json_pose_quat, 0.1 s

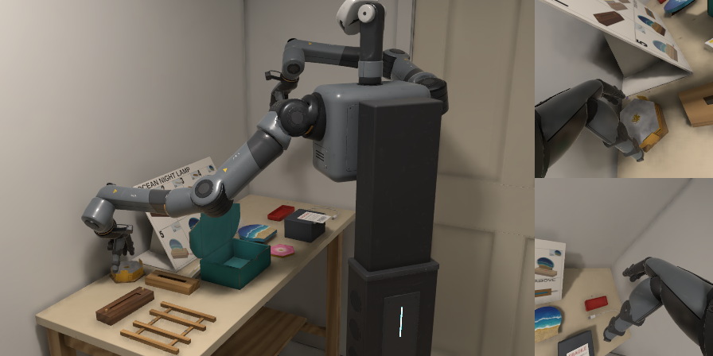R 532 101 432, 0 0 -100, 100 0 0, 96, tips 17 -13 122, 29 106 123, 6 107 125, -13 40 67. L 323 689 55, 4 2 -100, -93 37 -3, 96, tips 17 11 123, 29 -105 124, 6 -103 125, -13 -41 60. Base. Camera -1236 675 762, 92 -27 -29, -29 -96 -2
{"right": {"position": [0.532, 0.101, 0.432], "rotation": [0.000, -0.707, -0.707, 0.001], "gripper": 0.096, "thumb": [0.017, -0.013, 0.122], "index": [0.029, 0.106, 0.123], "middle": [0.006, 0.107, 0.125], "ring": [-0.013, 0.040, 0.067]}, "left": {"position": [0.323, 0.689, 0.055], "rotation": [0.022, -0.560, 0.828, -0.003], "gripper": 0.096, "thumb": [0.017, 0.011, 0.123], "index": [0.029, -0.105, 0.124], "middle": [0.006, -0.103, 0.125], "ring": [-0.013, -0.041, 0.060]}, "base": [0.000, 0.000, 0.000]}

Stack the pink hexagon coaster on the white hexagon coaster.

{"right": {"position": [0.532, 0.100, 0.432], "ring": [-0.013, 0.040, 0.068]}, "left": {"position": [0.315, 0.690, 0.092], "rotation": [0.019, -0.556, 0.831, -0.006], "thumb": [0.017, 0.014, 0.122], "index": [0.029, -0.106, 0.124], "middle": [0.006, -0.107, 0.125], "ring": [-0.013, -0.041, 0.066]}}
